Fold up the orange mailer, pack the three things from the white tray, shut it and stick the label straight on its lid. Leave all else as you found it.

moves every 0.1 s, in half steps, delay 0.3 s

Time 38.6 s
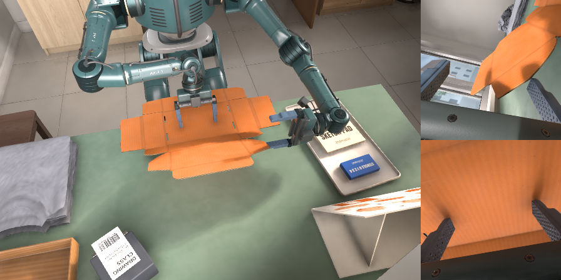C551 R479713442504596471599500517110e403655442 L534682402403493477493600498110e564675486

hold
hold
L500502500
B495501500
B483502500
B467503499
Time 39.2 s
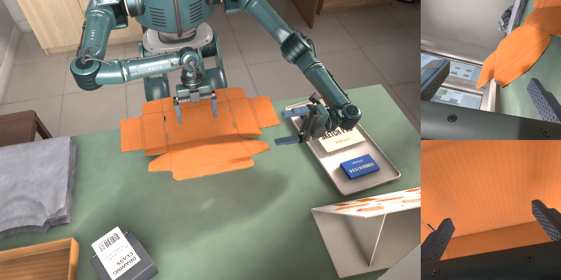C551 R479709442505596471599500517110e403652441 L540680404403494478494600498110e565671484

R499498504 B454504499
B447505499
B449505500
B457504500
B473502500
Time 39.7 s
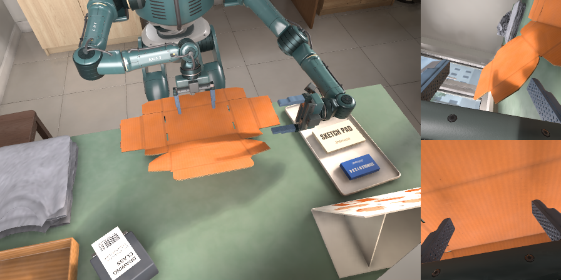C551 R477709457505596471599500517110e402652453 L538680418403494478494600498110e564671496

hold
hold
hold
hold
hold
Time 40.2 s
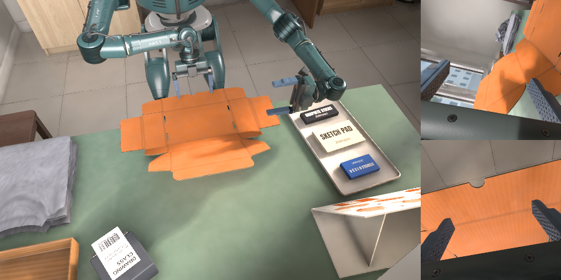C551 R476709473505596471599500517110e400652472 L537680434403494478494600498110e562671515

hold
R499498489502488501460 L495500516496496495460
R494496478502476504460 L490498533493492490460
R494496472504472505460 L489498544493490487460
R492496474504470505460 L487498543493490487460
